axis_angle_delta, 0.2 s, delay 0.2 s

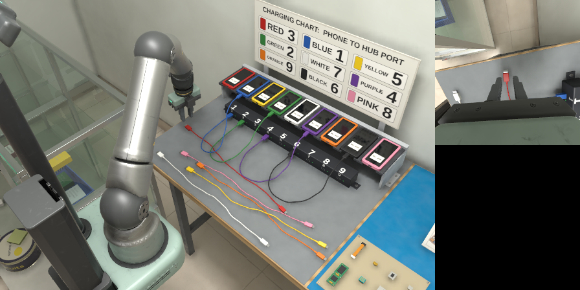R 496 333 881, 1 8 -100, 99 -11 0, 24. Base. Camera -172 -628 1879, 45 54 -71, 72 -69 -7

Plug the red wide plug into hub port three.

position: -0.4 0.7 -1.6; rotation: 0.43 -0.13 0.89 0.2
